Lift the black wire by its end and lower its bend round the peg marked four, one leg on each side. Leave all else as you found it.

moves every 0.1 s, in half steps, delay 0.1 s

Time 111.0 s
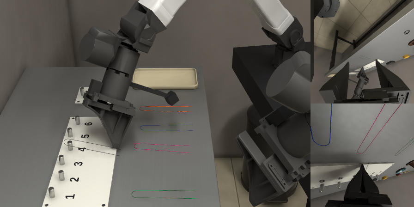C532 R477649451461579453532463413000 L541631392451581532436491423075

R516508513506518464500
R522518511507514451500
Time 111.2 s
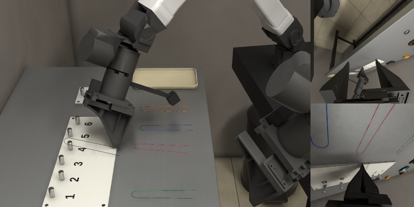C532 R477649451461580455526462411000 L541631392451581532436491423075

R522532511506510448500
R526544515506508447500
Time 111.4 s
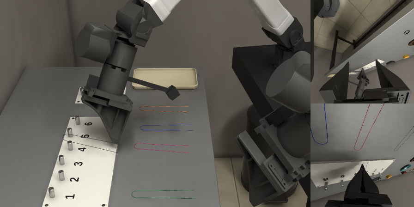C532 R477647450463582456522461410000 L541631392451581532436491423075

R527544517
R519530512503506467500
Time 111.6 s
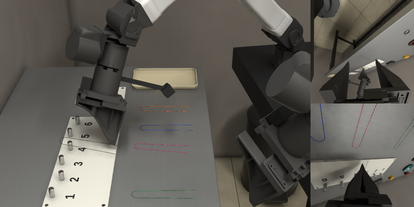C532 R476648450470585457517460410000 L541631392451581532436491423075

R510516506
R506510502499504487500
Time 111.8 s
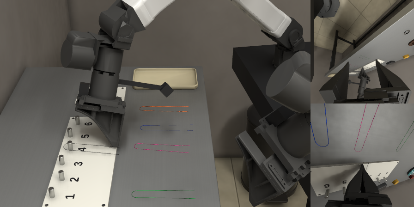C532 R477651451476588459513461409000 L541631392451581532436491423075

hold
hold
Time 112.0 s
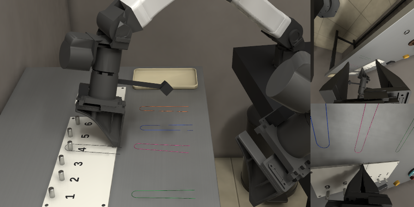C532 R477650451478589459512461409000 L541631392451581532436491423075

R504514501499504491510
R504514501499504491507
